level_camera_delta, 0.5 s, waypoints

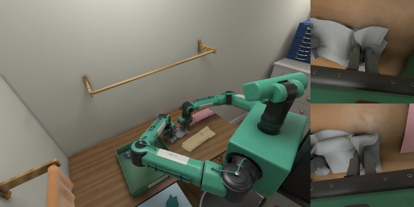R 106 933 867, -20 98 -9, 87 22 45, 10. L 5 931 808, 19 98 10, -87 21 -45, 12. Base. Camera 1730, -8 60 80, 99 13 0

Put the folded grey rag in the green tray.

R505501503503500494511 L495500497498500506512 B500500500
